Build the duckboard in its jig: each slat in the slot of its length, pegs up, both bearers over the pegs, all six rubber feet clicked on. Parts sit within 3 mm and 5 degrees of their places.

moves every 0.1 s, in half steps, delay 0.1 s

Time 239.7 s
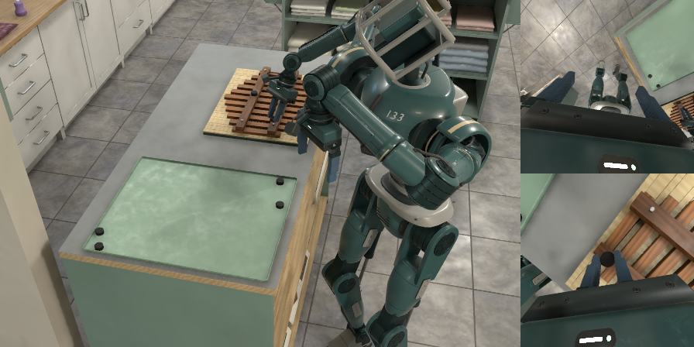C538 R504802706467591475439500579025e587713716 L527713524501600500451500587110e581691482

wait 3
R503510505500500502500e494494501
R504520509e486490503
R504520507e487490505
R500516500e485492505
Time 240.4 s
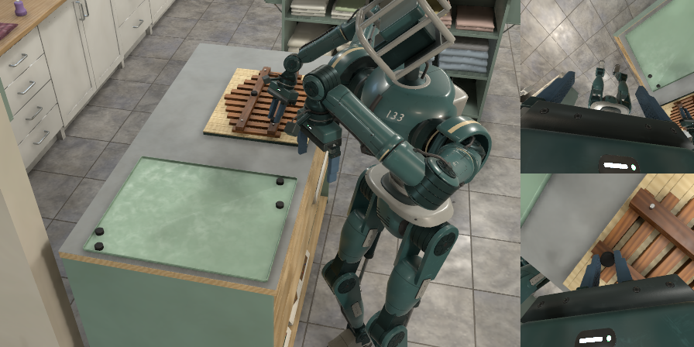C538 R505805708466591475439499579025e585712716 L527714524501600500451500587110e581691482

R495510495e483488505
R491506494e475484505
R493502495508500490500e458464506
R497504496515500483500
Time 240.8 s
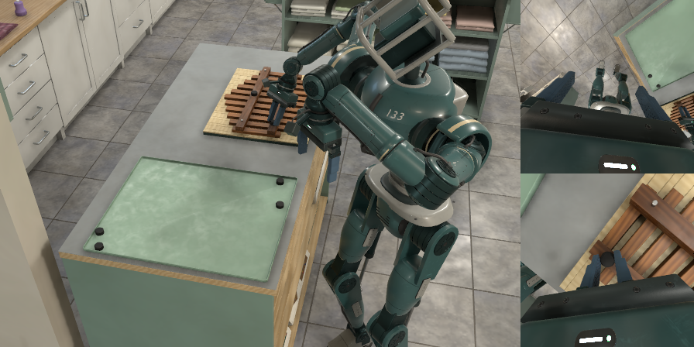C538 R504807707467591476439499579025e578708717 L528713524500600500451500587110e581691482

R500506498516500478500
R502508500516500478500
R502506500511500485500
hold
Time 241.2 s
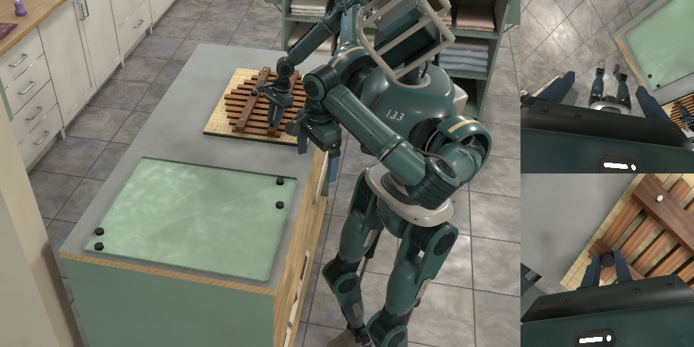C538 R504808707481597488438498579025e566700718 L527713524500600500451500587110e581691482

hold
R500512500
R498516500500500502500
R498504500
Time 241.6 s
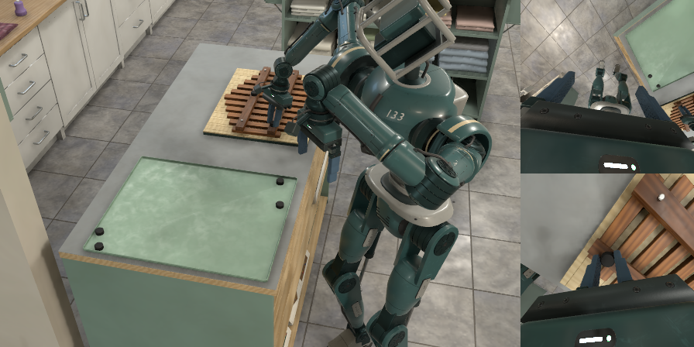C538 R504808707482598488438498579025e566700718 L528713524500600500451500587110e581690482

R500494500
R500490500
R500490500500500500500
hold
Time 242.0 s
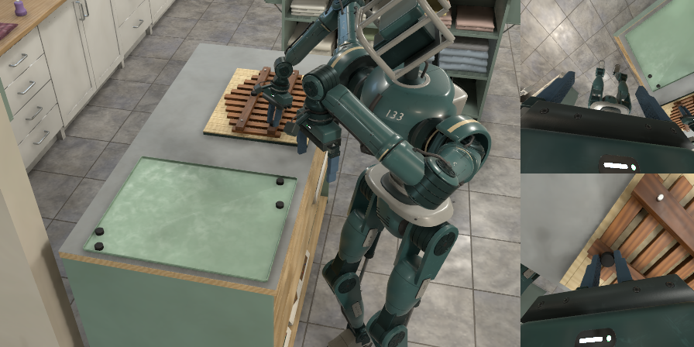C538 R504807707481598488438498579025e567700717 L527713524501600500451500587110e581691482

hold
hold
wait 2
R500504498
R500508498500500500515
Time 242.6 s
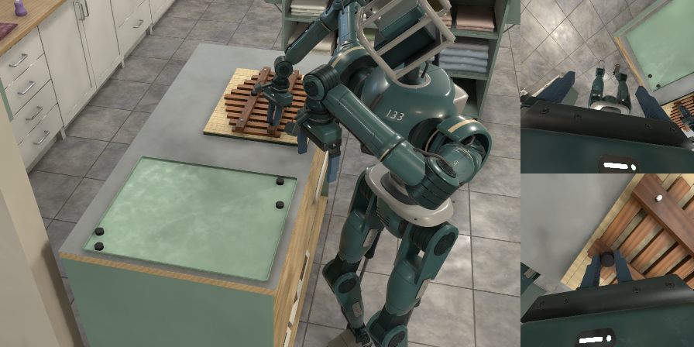C538 R504807707482598488438498579025e566700717 L527713524501600500451500587110e581691482

R500506498500500500509
R500502500
hold
hold
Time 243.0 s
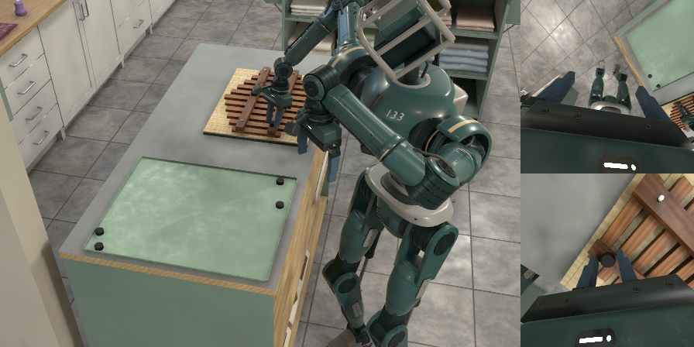C538 R504808707482598488438498579034e566700717 L527713524501600500451500587110e581691482

hold
R500486500
R500472500
R500460500
R500460500
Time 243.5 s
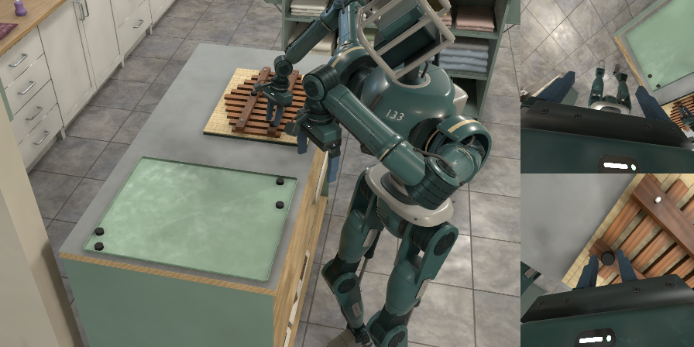C538 R504804707482598489438498579034e569698717 L527713524501600500451500587110e581691482

R500476500
R500492500
hold
hold
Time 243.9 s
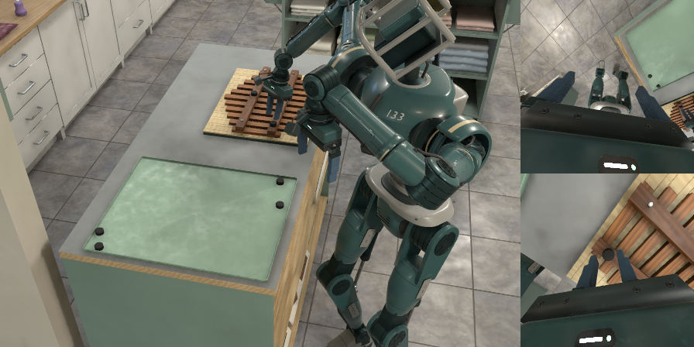C538 R504799707482598488438498579034e571696716 L527713524501600500451500587110e581691482

hold
B504504502
B510511505
B517518509
R499498496 B523525512
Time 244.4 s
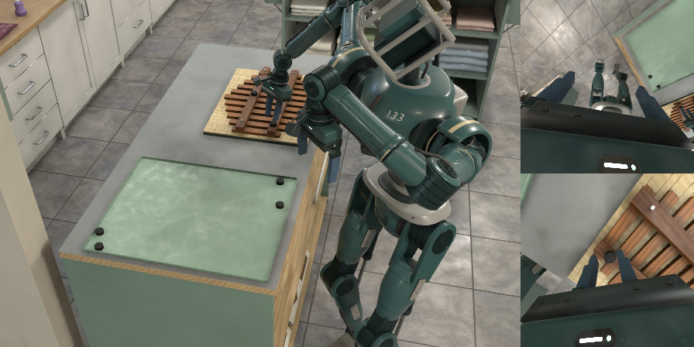C538 R502799703482598488438498578034e568697710 L527713520500600500450500587110e581690476

B528530515
B531532516
B531533516
B529532515
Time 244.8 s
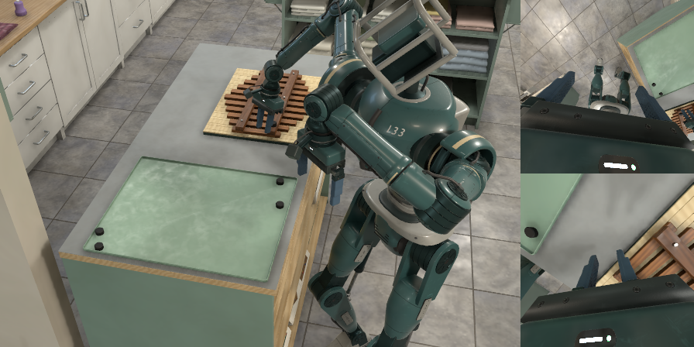C538 R493799680482598487434498575034e558697690 L527713499500600500447500585110e583691457

B526528514
B522523512
B516517509
B509509505
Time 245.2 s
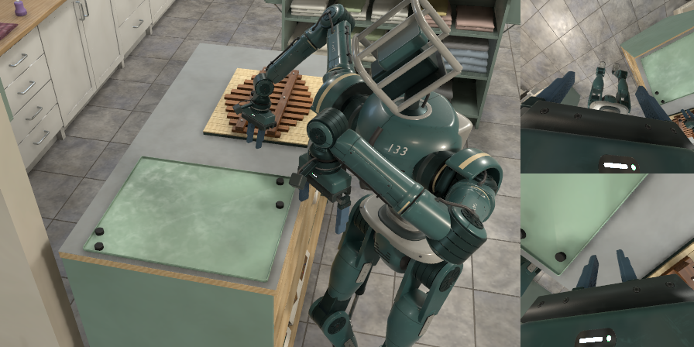C538 R486799660483598487431498573034e552697674 L527714480501600501443500582110e585691442

B504504502
B507506503
B516513507
B526522512
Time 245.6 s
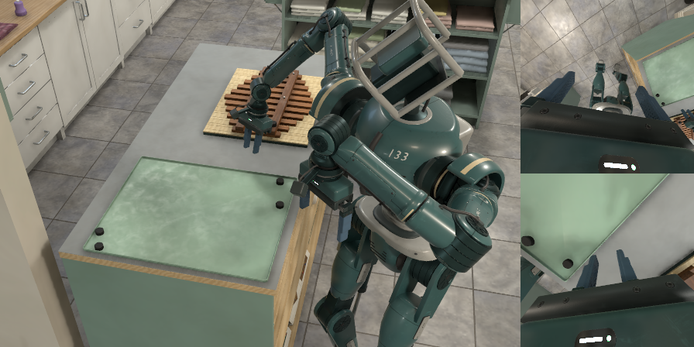C538 R485799655483598486430498572034e549697669 L528713476500600500442500582110e585690437

B533528516
B536532517
B537533517
B536532517
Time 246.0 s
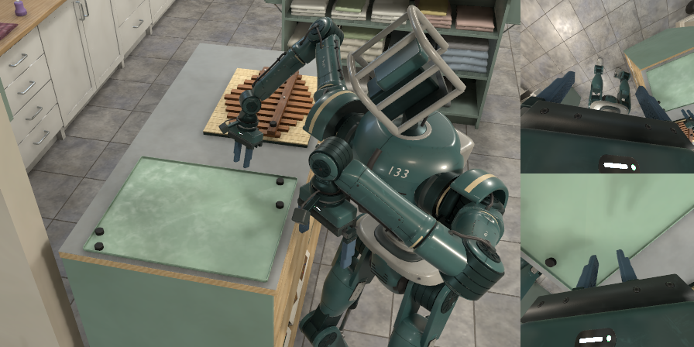C538 R476799631484598486427498569034e539697647 L527713454501600500439500579110e587691418

B532528516
B526522513
B518515508
B508507504
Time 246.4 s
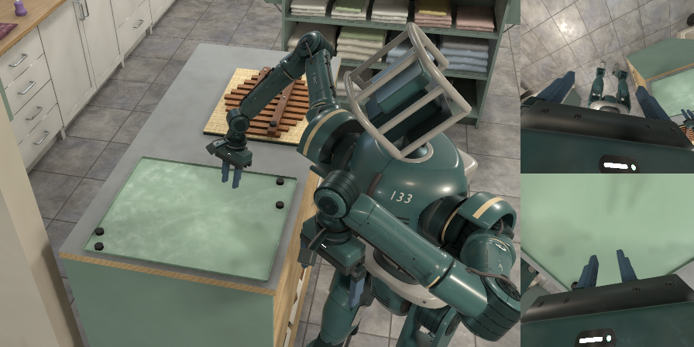C538 R469799609484598485424497565034e532697630 L528714433500600501435500576110e589691403

hold
hold
hold
hold
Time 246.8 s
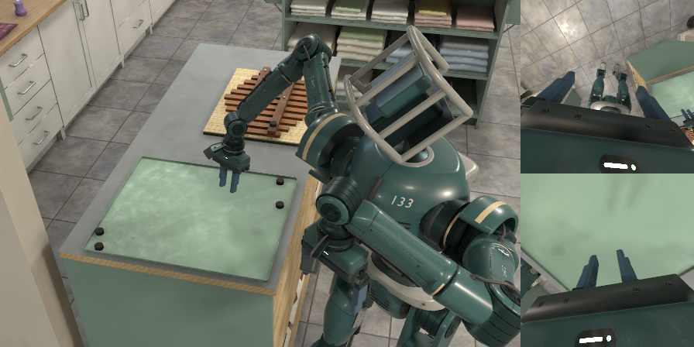C538 R468799608484598485424498565034e532697630 L528713433500600500435500576110e589691402

hold
hold
hold
R482500514500500500503
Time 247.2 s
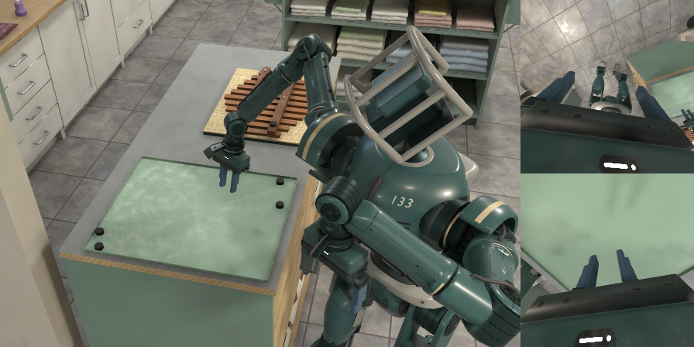C538 R468799607484598485424498565034e532697630 L528713433500600500435500576110e589691402

R462500530500502500500
R440502546498510504500
R424502556498516506500
R416502560498522508500
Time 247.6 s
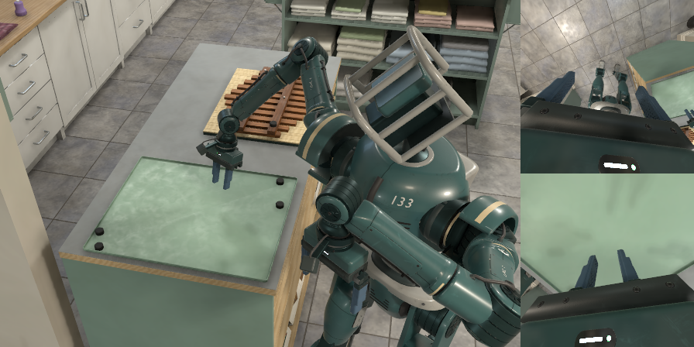C538 R459799615482597485427497569037e527702631 L528713433500600500435500576110e589691402

R408500556498524510500
R404500552498526510500
R402500546496528510500
R398502538496530510500
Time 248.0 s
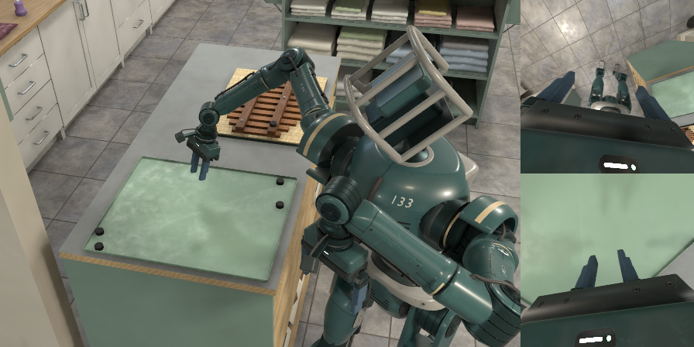C538 R439799626473595487441495581037e516710630 L528713433500600500435500576110e589691402

R396502528498530512500
R394500516498532512500
R396500504496534512500
R398502486496536512500
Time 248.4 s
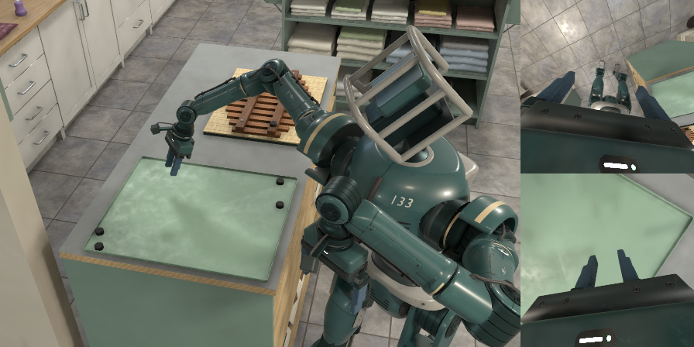C538 R416799631463593490462494592037e501716625 L528713433500600500435500576110e589691402

R402502472498536514500
R408502456498534514500
R414500444496534512500
R422500432496532512500
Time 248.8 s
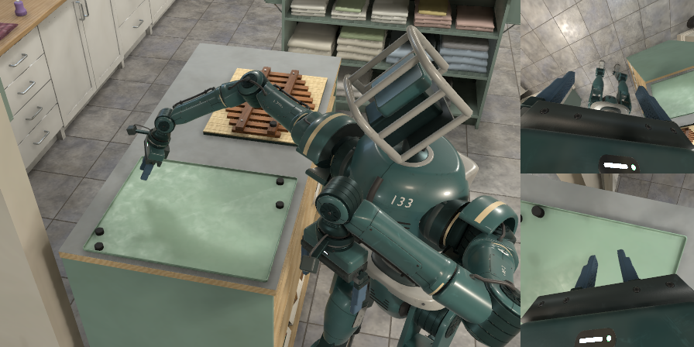C538 R395799624453588498487495599037e488721616 L528713433500600500435500576110e589691402

R430502426498530512500
R436502418498528510500
R442504414496526510500
R448508410496526510500
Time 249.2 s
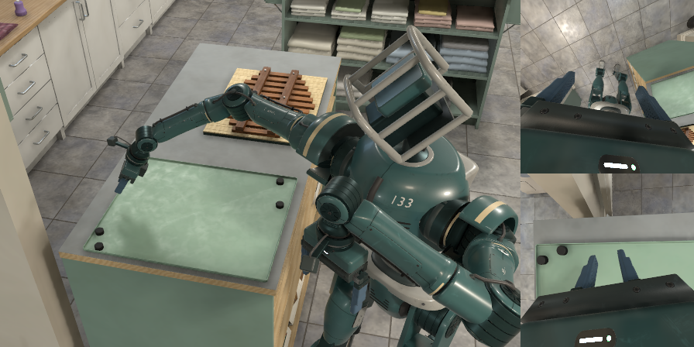C538 R381799607447585507509498600037e478726607 L528713433500600500435500576110e589691402

R454512410498524508500
R464522414498516506500
R470532422e464520440
R482536450500502502500
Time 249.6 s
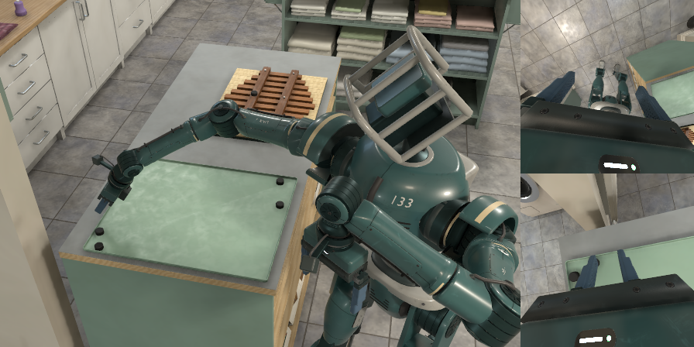C538 R372803588445582512523501597037e470732594 L528713433500600500435500576110e589690402

R490532474
R500522494
R500508498500500500500
hold
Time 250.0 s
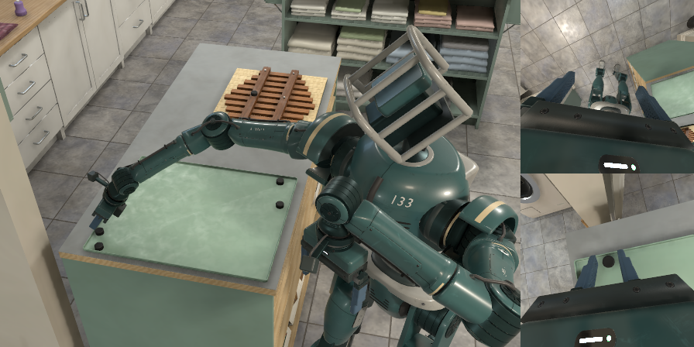C538 R370809582444582513524501597037e468734590 L528713433500600500435500576110e589690402

hold
hold
R498510500500498498500
R498520498498496496500
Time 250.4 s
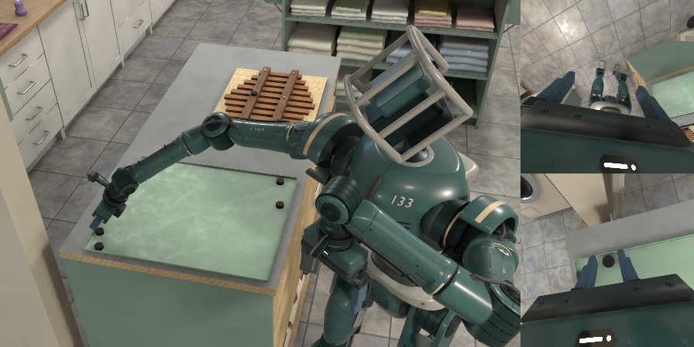C538 R370809583444582513523501597037e467734589 L528713433500600500435500576110e589690402

R498530496
R500532498
R500528498
R500522500
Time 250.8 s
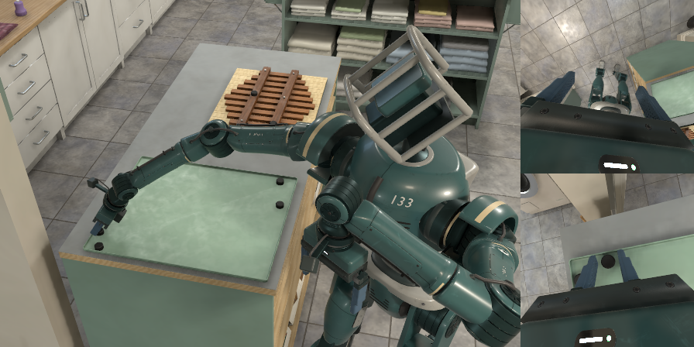C538 R369816582445583511522501598037e467738585 L528713433500600500435500576110e589690402

R500518500
R500514500
R500514500
hold
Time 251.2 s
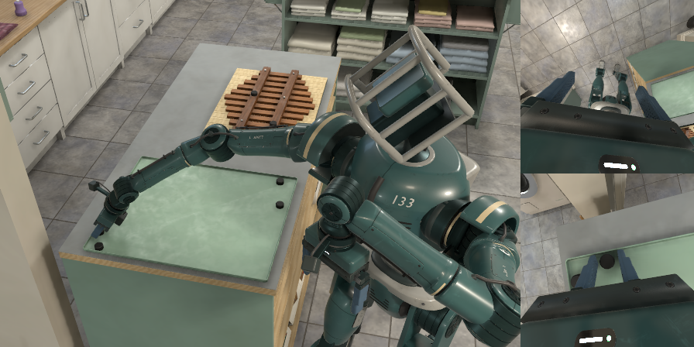C538 R369817582445582512522501597037e467740584 L529713432500600500435500576110e589690402

hold
R500504500
R500496500
R500494500
